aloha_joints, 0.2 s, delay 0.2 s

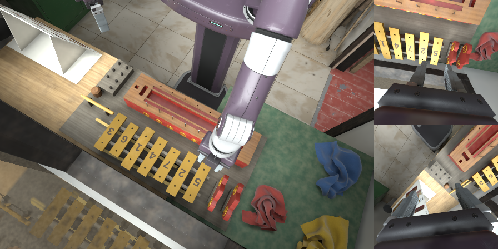R joints 15 6 17 123 0 35 19, 340 -267 1119, -1 0 -100, 56 83 -1, 94. L joints 11 42 16 79 4 35 -14, 558 273 1035, 15 -1 -99, 0 100 -1, 45. Torso joints 830. Base. Camera 716 249 1675, -33 -14 -93, -50 87 5
[0.186, 0.725, 0.274, 1.381, 0.074, 0.611, -0.242, 0.48, 0.270, 0.096, 0.293, 2.145, -0.005, 0.614, 0.332, 1.00, 0.830, 0.000, 0.000, 0.000]

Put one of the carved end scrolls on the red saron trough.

[0.318, 0.867, 0.215, 1.200, 0.102, 0.678, -0.392, 0.48, 0.271, 0.096, 0.293, 2.145, -0.004, 0.614, 0.330, 1.00, 0.830, 0.000, 0.000, 0.000]
